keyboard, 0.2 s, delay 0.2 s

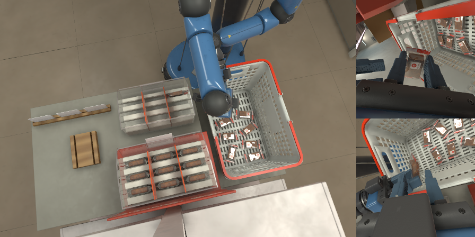R 188 860 299, 36 87 32, -3 35 -93, 36. L 182 929 337, 26 49 -83, 42 72 55, 35. Base. Camera 1210, 0 96 27, 100 0 0

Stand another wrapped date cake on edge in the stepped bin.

R> d6 f16 w4 i1 e1 j1 L> x1
